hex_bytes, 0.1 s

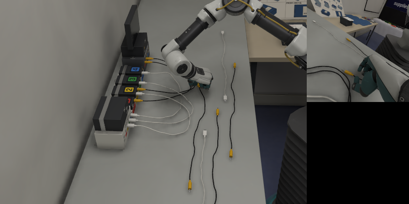R 116 941 1296, -6 94 33, 98 0 19, 7, tips 18 31 107, 18 63 108, 6 43 74, -10 40 66, -21 39 59. Base. Camera 1815, -5 62 79, 100 8 0

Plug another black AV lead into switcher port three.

82380D83B7F97FC80CED3800800800800800800800800800800800800800800800800800800
